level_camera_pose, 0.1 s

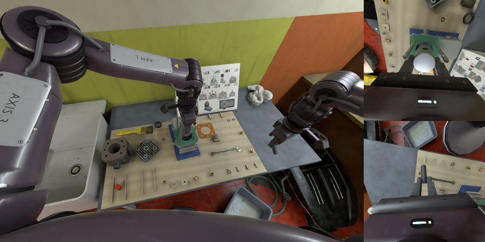R 377 502 271, 0 100 0, -90 0 -44, 14. L 17 506 364, 0 100 0, -26 0 97, 56. Base. Head 3 52. Camera 1495, 0 79 61, 100 0 0
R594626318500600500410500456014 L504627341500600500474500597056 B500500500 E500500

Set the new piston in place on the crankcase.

R594625318500600500410500456000 L504628341500600500474500597046
